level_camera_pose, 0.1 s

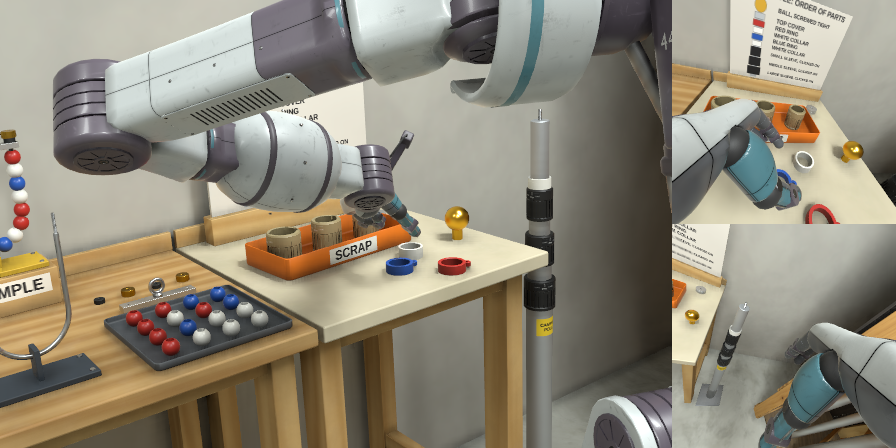R 626 201 1493, 0 100 0, -18 0 98, 119, tips 21 -14 152, 30 130 154, 6 130 155. L 77 451 1480, 53 70 48, 68 -1 -74, 43, tips 22 -14 153, 21 -101 155, 9 -55 93. Camera 1367, -2 29 96, 100 7 0
R656550623500600500482500598119t500500500i500500500m500500500 L519613620553570548568499426043t500500500i500500500m500500500

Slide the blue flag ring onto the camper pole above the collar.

R657550623500600500482500598119 L510614614554570546566499425043
